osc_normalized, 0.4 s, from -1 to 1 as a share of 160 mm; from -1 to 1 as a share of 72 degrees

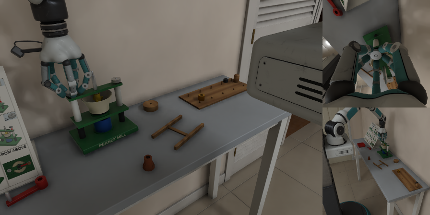R 613 363 1032, 0 0 -100, 29 -96 0, 32, tips 0 -24 145, 22 -7 145, 14 19 146, -14 20 146, -23 -8 145. Base. Camera -6 458 1288, 74 -46 -49, -55 -83 -4

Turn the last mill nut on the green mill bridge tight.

[0.002, 0.000, -0.002, -0.003, 0.000, 0.615, 0.56, 0.000, -0.013, 0.007, 0.009, -0.004, 0.007, 0.002, 0.005, 0.006, -0.006, 0.006, 0.006, -0.003, 0.000, 0.006, 0.000, 0.000, 0.000]
